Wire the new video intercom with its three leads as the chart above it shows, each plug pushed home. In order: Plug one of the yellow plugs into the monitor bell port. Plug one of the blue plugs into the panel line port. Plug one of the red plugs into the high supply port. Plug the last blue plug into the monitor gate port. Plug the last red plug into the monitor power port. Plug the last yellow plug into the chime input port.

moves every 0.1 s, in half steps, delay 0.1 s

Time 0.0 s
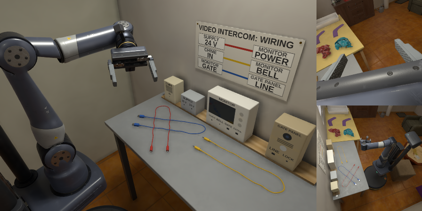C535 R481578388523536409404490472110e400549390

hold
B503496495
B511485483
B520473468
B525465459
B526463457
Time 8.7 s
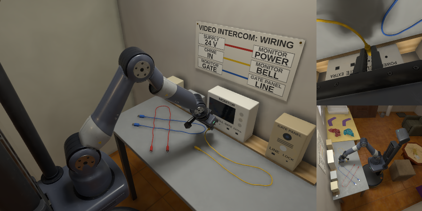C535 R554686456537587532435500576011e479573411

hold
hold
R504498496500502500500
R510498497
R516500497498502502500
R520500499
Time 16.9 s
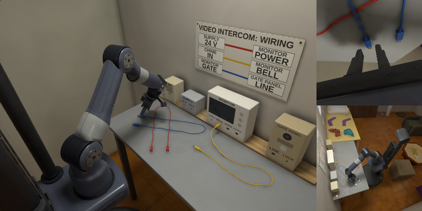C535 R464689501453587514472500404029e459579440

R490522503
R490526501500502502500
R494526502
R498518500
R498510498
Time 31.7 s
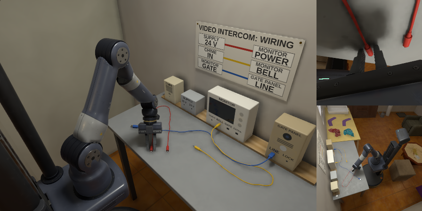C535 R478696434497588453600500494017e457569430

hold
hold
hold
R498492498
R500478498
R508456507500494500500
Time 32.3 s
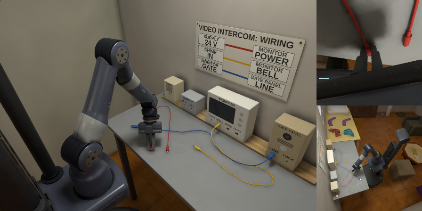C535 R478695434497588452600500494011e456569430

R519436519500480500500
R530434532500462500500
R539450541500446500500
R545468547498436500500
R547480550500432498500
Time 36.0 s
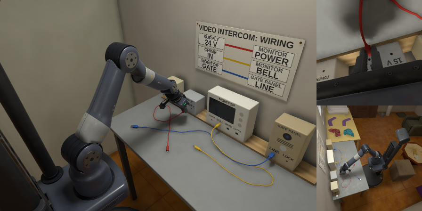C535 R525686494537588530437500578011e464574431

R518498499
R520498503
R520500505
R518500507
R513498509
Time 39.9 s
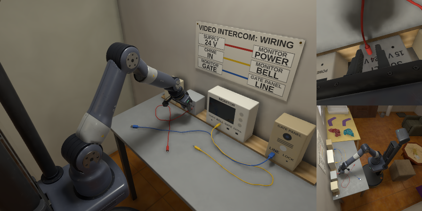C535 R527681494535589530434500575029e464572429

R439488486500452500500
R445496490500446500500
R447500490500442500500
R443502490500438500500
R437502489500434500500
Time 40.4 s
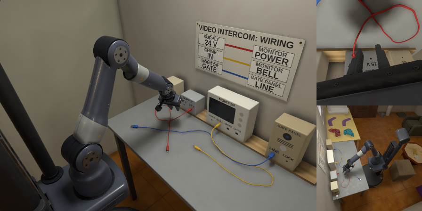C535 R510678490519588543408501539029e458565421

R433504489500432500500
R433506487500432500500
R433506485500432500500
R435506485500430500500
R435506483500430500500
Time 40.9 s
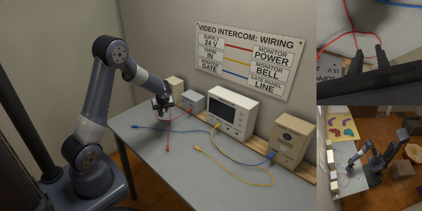C535 R491679487490588546403501477029e458564419

R435506483500432500500
R435508481498432500500
R435508481498432500500
R437508479500432502500
R435510479500434502500
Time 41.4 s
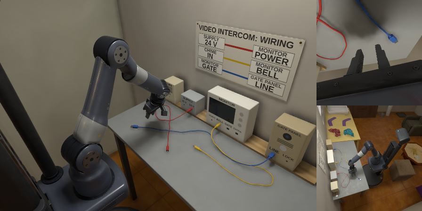C535 R474682483464588530437500422029e458566423

R433516479500444500500
R435520481500454500500
R455524487500472500500
R477522492
R490512495
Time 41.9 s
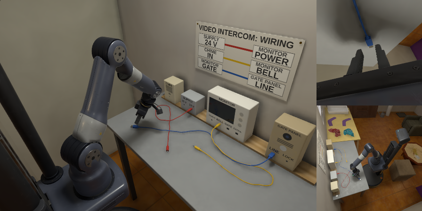C535 R457687478454588510480500402029e455568429

hold
R500500498
hold
hold
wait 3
R498502500
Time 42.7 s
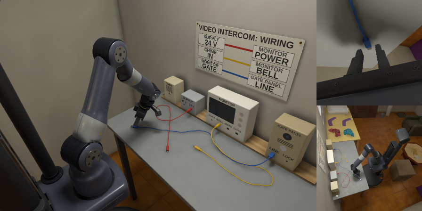C535 R456688478454588509480500402029e455568430

R496506502
R492514503500500502500
R490522503
R492526503
R494526502
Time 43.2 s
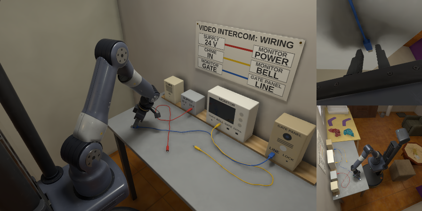C535 R454692479453588509480499402029e455570432

R496520500
R498512498
hold
hold
hold
R500498500500500500471
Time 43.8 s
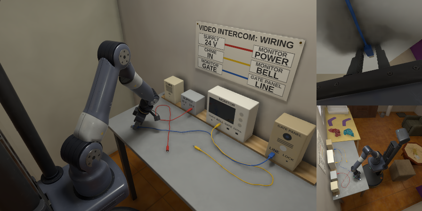C535 R454696479453588509480500402029e456573435

hold
R500500498
hold
hold
hold
R500492498
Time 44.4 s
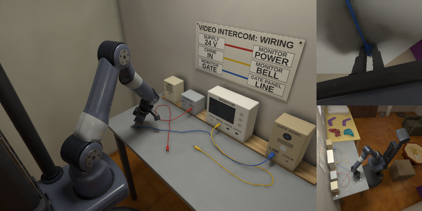C535 R454696479453588509480500402015e456573435

R500480498
R504454494500502500500
R513426489
R527406482502510500500
R546398473500522500500
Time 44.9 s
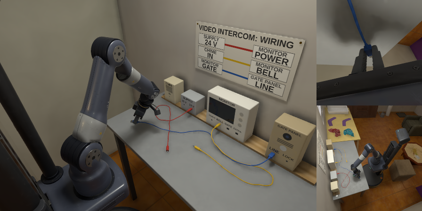C535 R456684478453588510478500402015e454568429

R561398464500532502500
R573404459500544502500
R579410456500554500500
R581412456500556500500
R583414456500556500500
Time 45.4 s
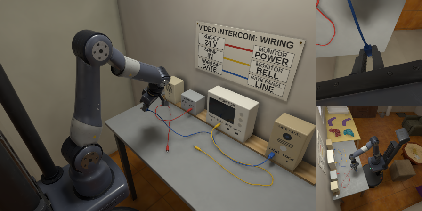C535 R475658468461588528442500419015e448556407

R586414454500556500500
R586414454500556500500
R586414454498556500500
R588418454498556500500
R594422455500558500500
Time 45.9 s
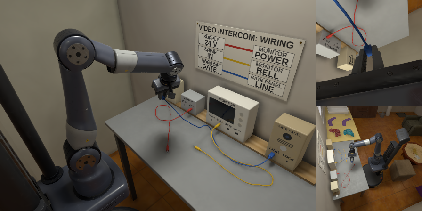C535 R498634456481588544408500461015e441551393

R602448455500558500500
R611488458500558500500
R610534470500558500500
R596576483500556498500
R581600492500556498500
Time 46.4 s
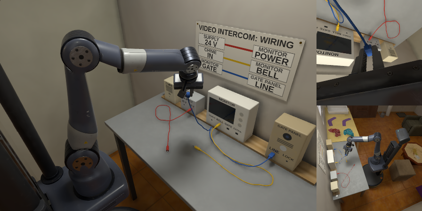C535 R527630445506588547401499515015e445552391

R575608493500558498500
R573610495500556498500
R571612495500556498500
R570612497498552500500
R566610501498542500500
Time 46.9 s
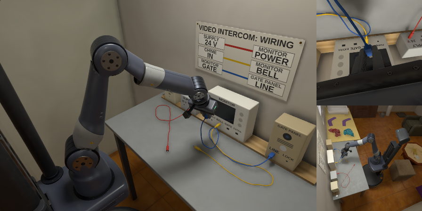C535 R548660443530588537423499563015e462559397

R562606507500530498500
R553596512500516498500
R539572515500506498500
R523548514
R511524511500500500500
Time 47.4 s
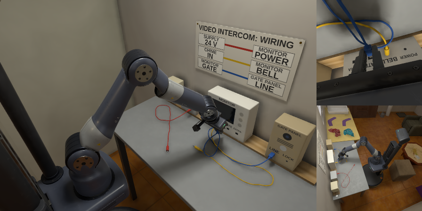C535 R562684445537588530437500577015e482573405

R504508504
R498502500
hold
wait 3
R496498500
hold
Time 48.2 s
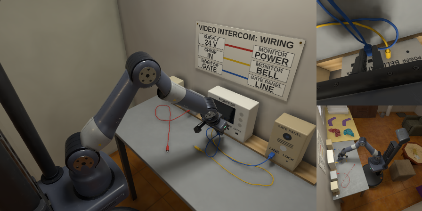C535 R563686446537588530437500577015e484576407

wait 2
R502500498
R508498499
R514498497498502500500
R518496499
R520496503498502500500
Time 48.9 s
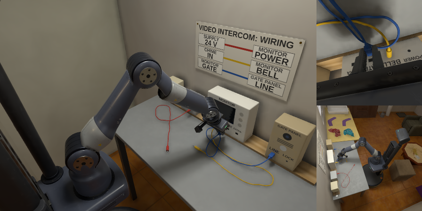C535 R565686446537588530437500578015e485577407

R518498507498502500500
R515500511
R515498511
hold
hold
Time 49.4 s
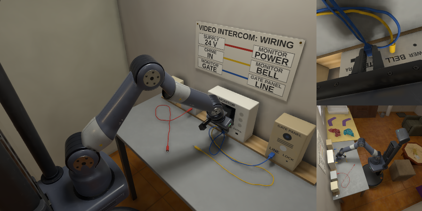C535 R570686448537589528438501578015e487580408

hold
R508498507
R513498511
R515498511
R515498513
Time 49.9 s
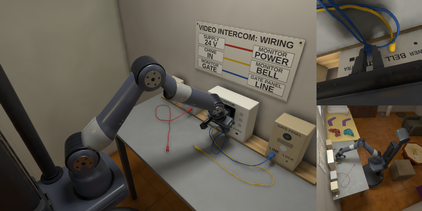C535 R571686450536589528438501578015e488581409

R511498509
hold
R504498502
R498500498
R496498496
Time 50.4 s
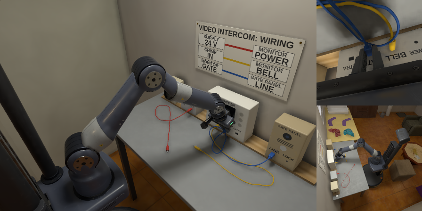C535 R571686450536589528438501578015e488581409

hold
hold
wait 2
R496498498500502500515
hold
R498498498500500500500
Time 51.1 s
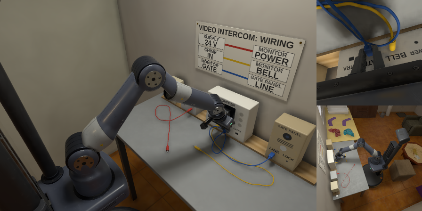C535 R571686450537589528438501579022e488581409

hold
R494494496
R487482491
R469470486500504500500
R445464478500510500500
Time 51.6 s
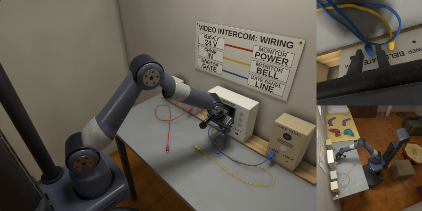C535 R569684448537589528438501579030e486579408

R435468477500522500500
R441480482500538500500
R453492487500546500500
R459496491502546500500
R461500491502546500500
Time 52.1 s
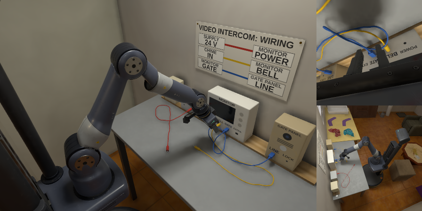C535 R554678444544588516465501594030e474568407

R461500489500548500500
R457502489500554500500
R451504490502560500500
R445504490502564500500
R443506488502566500500
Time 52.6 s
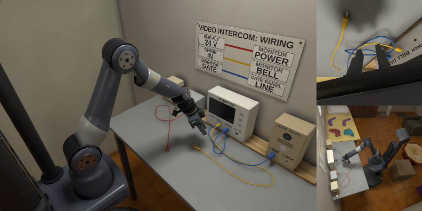C535 R542679441546588493514501599030e467565412

R443506488500566500500
R441506490500566500500
R438506491502568500500
R438508491502566500500
R438508491500566502500
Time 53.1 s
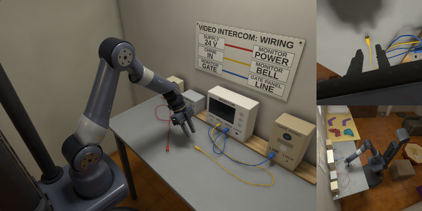C535 R526680439534588467570500571030e463566419

R438508491500566502500
R436508491500566500500
R436508493500564500500
R434512495500560500500
R432518495500552500500
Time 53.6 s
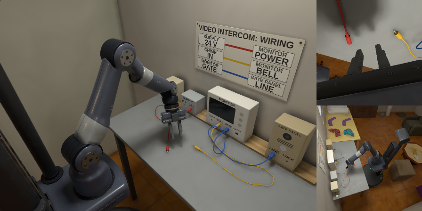C535 R508683437508588453599500517030e463569423

R442524494500536502500
R464524497502516502500
R484518499
R494508498500500500500
hold
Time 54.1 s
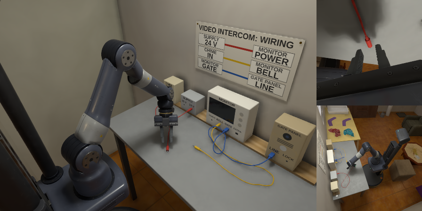C535 R498688437497588452600500495030e463570426

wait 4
R502500498
hold
hold
hold
R498502496
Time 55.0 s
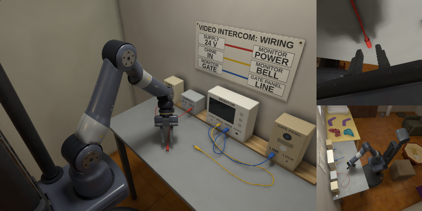C535 R498688437498588452600500495030e463570426

R499506492
R499514488500502500500
R497520486500504500500
R497526486
R499526490
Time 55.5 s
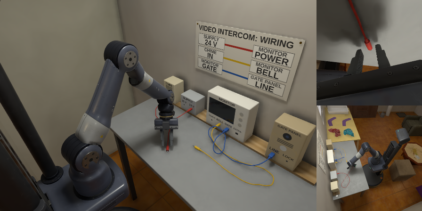C535 R498692434497588452600500493030e465571426

R500520494
R500512498
hold
hold
hold
R500500498500502500470
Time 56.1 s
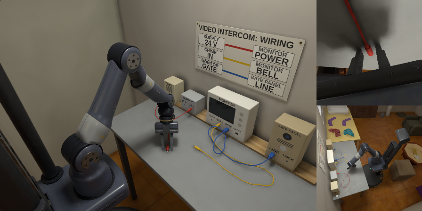C535 R498696433497588452600500493030e467574428

hold
hold
R498498498
hold
hold
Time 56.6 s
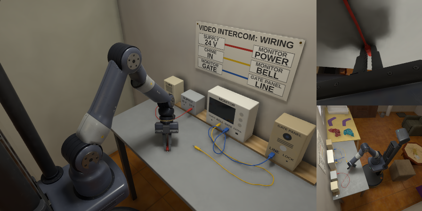C535 R498696433496588452600500492011e467574428

R500492498
R500478498
R506462502500492500500
R518444507500478500500
R529440512500462500500
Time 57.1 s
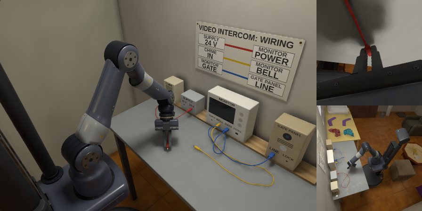C535 R499690434499588452600500497011e465571426

R539454517500448500500
R545468519500438500500
R546476523500436498500
R546482525500436498500
R546488525500436500500
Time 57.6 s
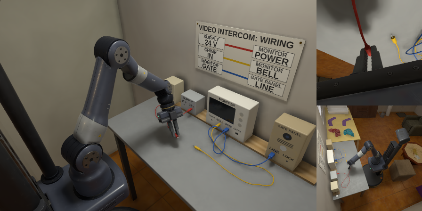C535 R510680440523588458587500549011e459566422

R548490526500436500500
R548492528500434498500
R548496528500436498500
R546496529500436500500
R546496529500436500500
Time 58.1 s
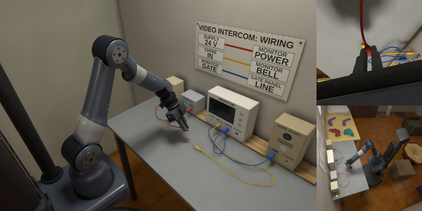C535 R524679448543588479543501590011e458564419

R544498529502436498500
R542500529502436498500
R542500529500436500500
R538502529500442500500
R532504524500446498500
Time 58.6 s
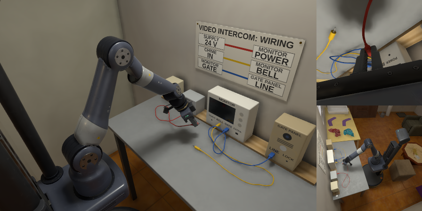C535 R536679456547588508484500599011e462564416

R528506522500450498500
R526506522500456500500
R528512522500460500500
R532518524500464498500
R528522522500474500500
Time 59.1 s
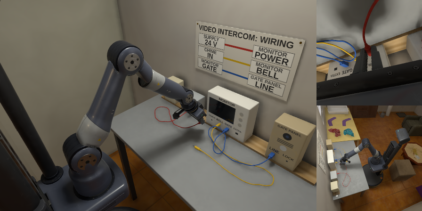C535 R544682463540588527444500583011e470568414

R521522516500486500500
R511516509
hold
hold
hold
hold
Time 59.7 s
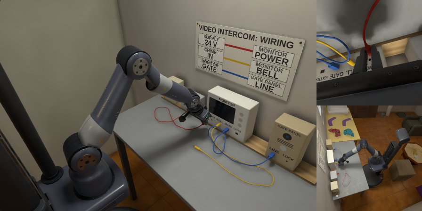C535 R548686466537588530437500578011e476574417

hold
R498498500
hold
hold
R498498498
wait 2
R502500498
R506500498
R514500497
R518498497498500500500
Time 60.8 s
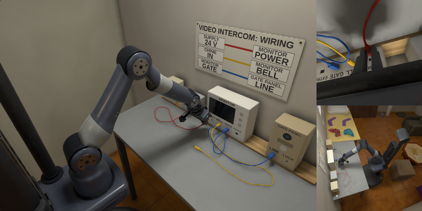C535 R549686466537588530437500578011e476574417

R520498503
R518498507
R515500509
R513498509
R510498507
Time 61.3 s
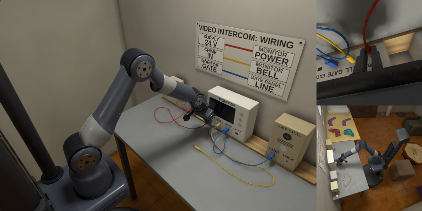C535 R554686468537588529437500578011e479577418

hold
hold
R508498505
R511496509
R513496511
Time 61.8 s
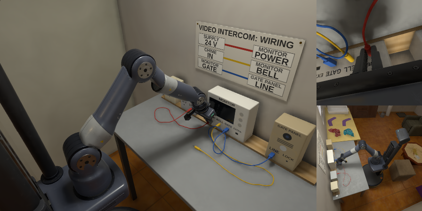C535 R555686468536589529437500578011e480578418

R515498511
hold
hold
R504498502
R498498498
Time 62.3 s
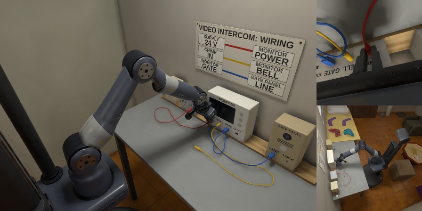C535 R556686469536589529437500578011e480578419

R496498496
hold
hold
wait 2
R496498496500500500518
hold
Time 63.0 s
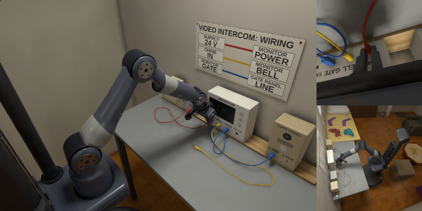C535 R556686469537588530437501578011e480578418

hold
hold
hold
hold
R496492496
R491484491
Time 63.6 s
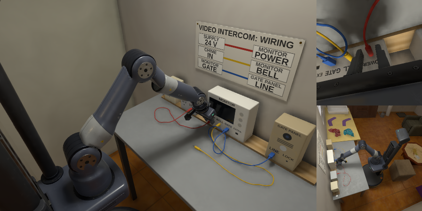C535 R555686469537588530437501578029e480577418

R482474479500496500500
R473466462500488500500
R471468456500478500500
R475482462500462500500
R479492464500450500500
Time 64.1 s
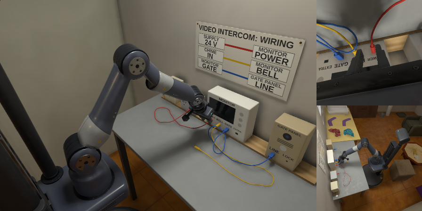C535 R549679461533588534427501569029e475571412

R481496464500442500500
R479500462500438500500
R479504460500436500500
R479506458500436500500
R481506457500436500500
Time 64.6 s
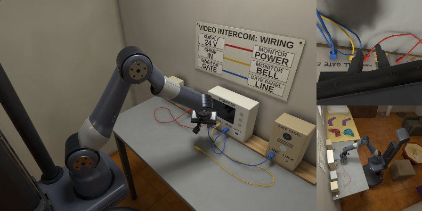C535 R544679451509588547402500519029e478570403

R481508457498436500500
R481510457498436500500
R481510457500436500500
R481512455500436500500
R483514455500442500500
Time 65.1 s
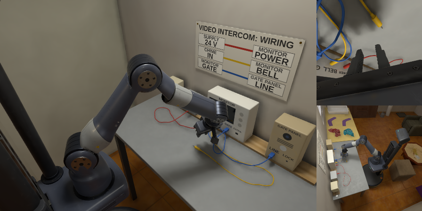C535 R539682439480588544409500459029e486575399

R485518457500448500500
R487522465500462500500
R492524477500480500500
R495518488
R498508496
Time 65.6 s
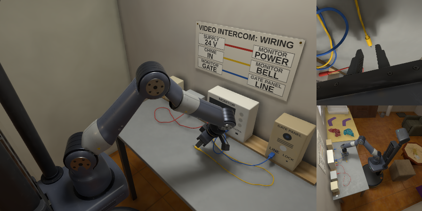C535 R536688430466587535429500430029e492581397

R498500498
hold
hold
R496502502
R494506506
